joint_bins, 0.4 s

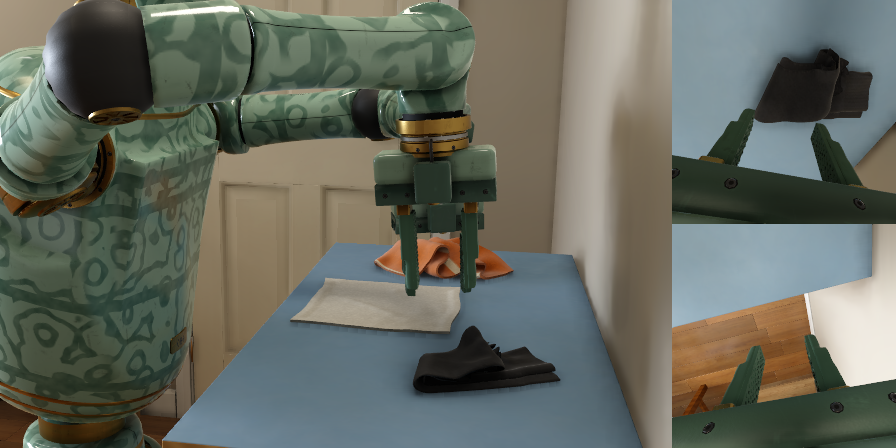R joints 136 49 -114 96 -105 104 -79, 548 -284 1010, 8 0 -100, 100 -1 8, 43. L joints 109 3 -91 78 128 -111 35, 530 -34 930, 5 2 -100, 97 25 6, 61. Torso joints 223. Base. Camera 591 -1036 1217, -19 96 -21, 98 19 1

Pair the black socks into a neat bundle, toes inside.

128 128 128 128 128 128 128 100 121 129 127 132 117 133 125 140 128 128 128 128
